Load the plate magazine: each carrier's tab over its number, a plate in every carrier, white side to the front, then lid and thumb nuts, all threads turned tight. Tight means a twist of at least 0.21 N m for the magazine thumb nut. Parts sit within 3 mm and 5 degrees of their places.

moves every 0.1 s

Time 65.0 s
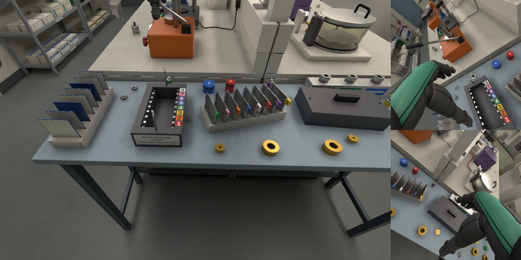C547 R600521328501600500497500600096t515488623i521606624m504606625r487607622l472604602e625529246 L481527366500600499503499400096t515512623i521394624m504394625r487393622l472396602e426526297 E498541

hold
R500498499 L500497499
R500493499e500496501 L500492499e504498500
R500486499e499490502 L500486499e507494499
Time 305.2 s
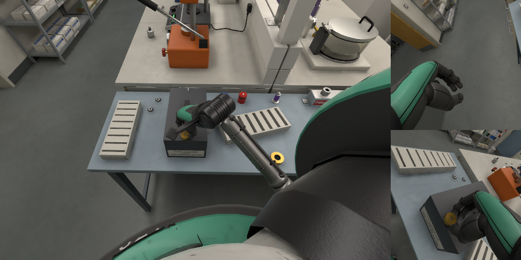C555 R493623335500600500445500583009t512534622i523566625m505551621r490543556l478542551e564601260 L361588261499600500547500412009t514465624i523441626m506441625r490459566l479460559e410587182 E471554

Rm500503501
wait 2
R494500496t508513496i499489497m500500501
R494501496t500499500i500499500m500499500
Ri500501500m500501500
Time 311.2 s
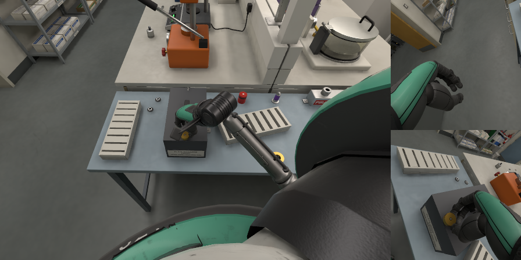C555 R492623335500600500440500580006t510537622i524564626m506551620r490543556l478542551e567600262 L361588261499600500547500412009t514465624i523441626m506441625r490459566l479460559e409587182 E471554

R494500493499507500500
R494500494499503500500
Rt511526489i496478493m500494498
hold
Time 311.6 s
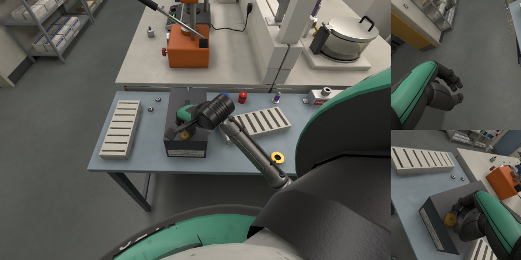C555 R492623335499600501446499584002t507539622i525564626m506550621r490543556l478542551e565601261 L361588261499600500547500412009t514465624i523441626m506441625r490459566l479460559e409587182 E471554

Rt511525490i496482494m499495498
Rt510515494i496486495m500501500r500499502l500499501
R495502494t508496501i499499498m500513503r500499503l501498505
Rt506483502i500508499m501520504r500498508l501498506
R495502494499498500500t507481502i500509499m500520504r500498507l501498507
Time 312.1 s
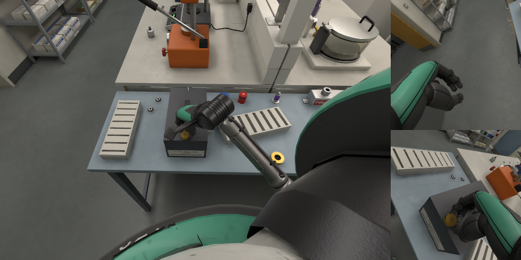C555 R492623335499600500446500584014t507534622i524566625m506561623r490542560l478540555e565601261 L361588261500600500547500412009t514465624i523441626m506441625r490459566l479460559e409587182 E471554

R496501496499491500500t509482502i499509500m500515502
R499501499500483499500t505492501i499507500m500506501r500499503
R500501502500474500500t502499500l500500501
R500501502500468500500t500502500m500502501r500500501
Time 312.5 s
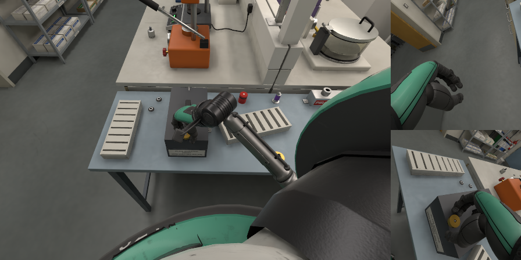C555 R491623334500600500428500570041t516518624i523575625m506573625r490540566l479539559e570599266 L361588261500600500547500412009t514465624i523441626m506441625r490459566l479460559e410587183 E471554

R500500501500464501500
R500500500499463501500e515487531
R499500500499463501500t500501500i500498500
R499500500500463501500i500497500m501502501
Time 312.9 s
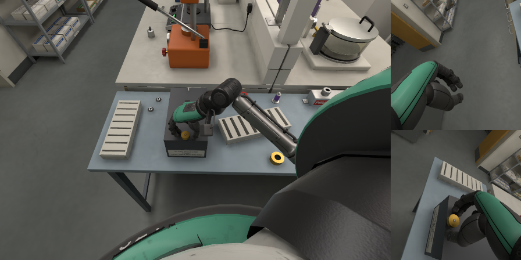C555 R491623334500600500403500525039t515520624i523576625m506573625r490540566l478539559e577594279 L361588261500600500547500412009t514465624i523441626m506441625r490459566l479460559e410587183 E471554

R499500500500463500500
R500499501500465500500
R500499501499472501500
R500500500499479501500m500499500
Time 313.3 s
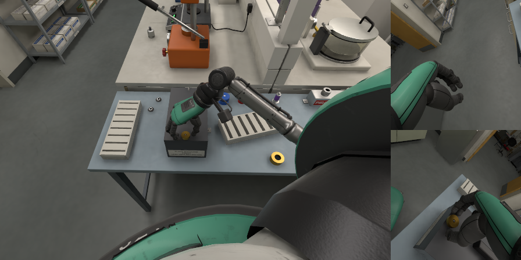C555 R491623334500600500403500477038t515521624i523573625m507575626r490540566l478539559e576590291 L361588261500600500547500412009t514465624i523441626m506441625r490459566l479460559e410587182 E471554

R499500500500489500500
R500499500500496500500
hold
hold
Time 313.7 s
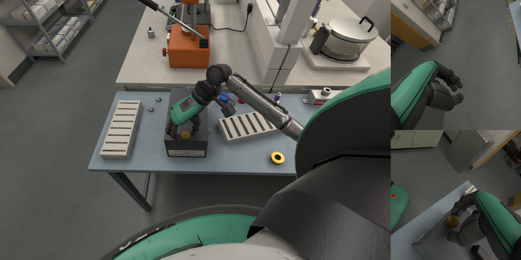C555 R491623335500600500406500467037t515521624i523573625m507573626r490540566l478539559e575589294 L361588261500600500547500412009t514465624i523441626m506441625r490459566l479460559e410587183 E471554

R500500500t500502500i501498500m500496499
R500500499500501500500t500505500i501496500m500494499
hold
Rt500504500i500496500m500495500
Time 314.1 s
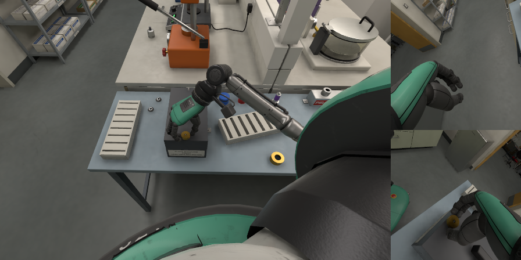C555 R491623334500600500405500468029t515524624i524570625m507568625r490540566l478539559e575589293 L361588261500600500547500412009t514465624i523441626m506441625r490459566l479460559e410587183 E471554

Rt500504500i500496500m500496500
R500499500500501500500t500504500i500496500m500496500
R500499500500505500500t499500500i500496500m500496500e500503495
R500499500500510500500i500496500m499500500e502504491
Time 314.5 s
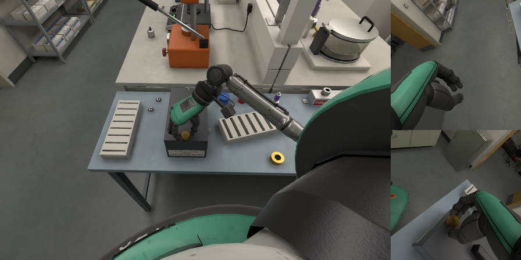C555 R491623334500600500405500470024t515526625i524565625m507565625r490540566l478539559e575589292 L361588261500600500547500412009t514465624i523441626m506441625r490459566l479460559e410587183 E471554

R500499500500516499500t500506499i499499500m499498499
R501499500500520499500t502520495i498494498m499493497r500500498l501500498
R501499500501522500500t503529490i498488496m500487495r500500497
R501499500501523500500t503522493i499490497m500489496l501501497
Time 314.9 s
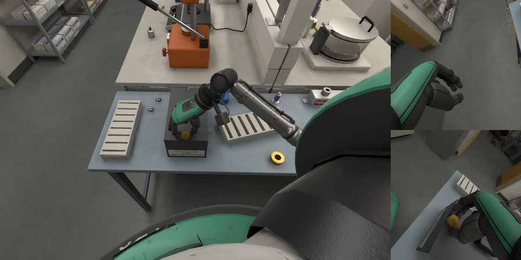C555 R491623334500600500400500496020t513529624i524564625m506564625r490540564l479539558e578591286 L361588261500600500547500412009t514465624i523441626m506441625r490459566l479460559e410587183 E471554

R500499500500523500500t505523492i498488496m500487495r500500497
R500500501500522500500t507526491i497487496m499484494r500500497l501500498e498507481
R500500501500518499500t510529489i497486495m499483493l500500498
R501499501500514499500t512530488i497486495m498482492r500500497l500500498
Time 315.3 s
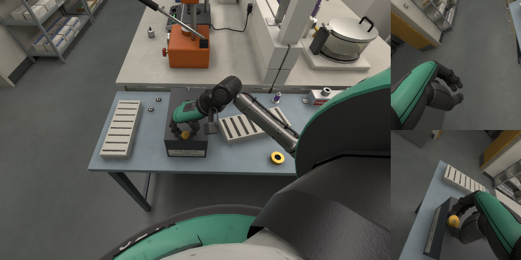C555 R491623334500600500403500526019t508530624i524563625m507564625r490540561l479540555e578594279 L361588261500600500547500412009t514465624i523441626m506441625r490459566l479460559e410587183 E471554

R501500501500508500500t513531488l500500498
Rt515530488i497486495r500501497l500501498
hold
hold
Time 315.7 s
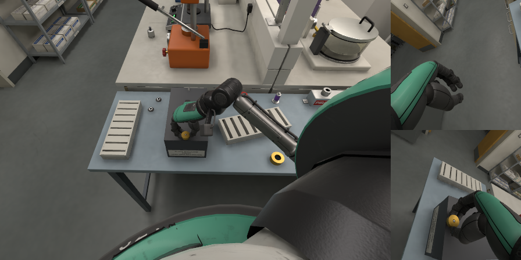C555 R491623334500600500405500532017t509531623i525563625m505563625r490541558l479540553e578594277 L361588261500600500547500412009t514465624i523441626m506441625r490459566l479460559e410587183 E471554

R500499500500506499500t515530488i496484494m500485493r500501498l500501498
R501500500500511499500
R501500499500517499500t516530487r500501499
R501500499500521500500
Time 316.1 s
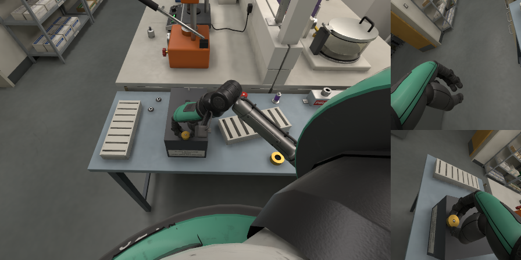C555 R492623334500600499410501545017t509531624i524563625m506563625r490542556l478541551e577595275 L361588261500600500547500412009t514465624i523441626m506441625r490459566l479460559e410587183 E471554

R501500500500523500500t517531487r499502500
R501500500500524499500e484510479
R501500500500524499500
R500500498500523499500
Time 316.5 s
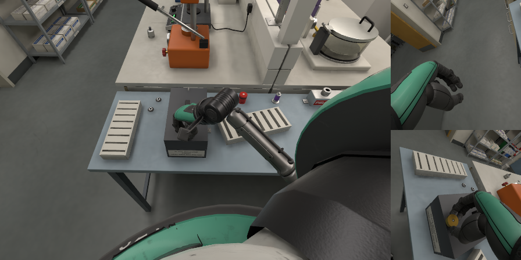C555 R492623334500600500430500571016t510532623i524565625m505560624r490543556l478541551e571599266 L361588261500600500547500412009t514465624i523441626m506441625r490459566l479460559e410587182 E471554

R499500497500518499500t517530487i497481493m500489495
R498500496500513500500i497479492m500493497
R497500496500508500500
R497500496
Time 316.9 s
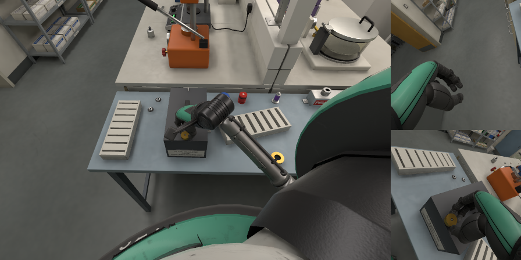C555 R492623335500600500446500584013t510533623i525565625m506557623r490543556l478541551e567600262 L361588261500600500547500412009t514465624i523441626m506441625r490459566l479460559e410587182 E471554

R497500496499500500500
Rt518528487m500494497
hold
Rt512521492i496483494m500497498
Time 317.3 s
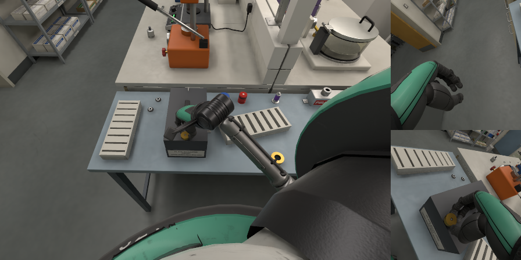C555 R493623335500600500446500584011t511534623i525565625m506555622r490543556l478541551e566600262 L361588261500600500547500412009t514465624i523441626m506441625r490459566l479460559e410587182 E471554

R495501495t504507498i499494498m500501500
Rt499499500i501500500m500502501
R495501496t500498500i501501500m500503501
R495501496499498500500t501497500i500501500m500504501
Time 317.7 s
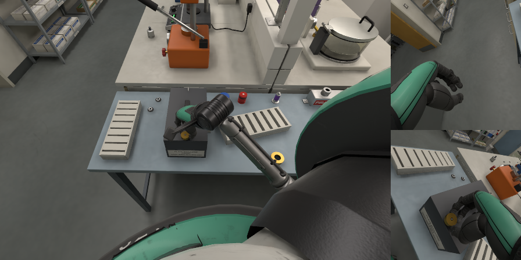C555 R492623335500600500446500584014t509532623i525567626m505555622r490543556l478541551e566600262 L361588261500600500547500412009t514465624i523441626m506441625r490459566l479460559e410587182 E471554

R496501496499491500500t501497500i500502500m500505501
R496501496499483500500t502493501i500505500m500510502r500499501l500499501
R495501497500473501500t503490501i499509500m501517503r500500503
R495501498500466501500t503492501i499509499m502519503r500499504l501498505
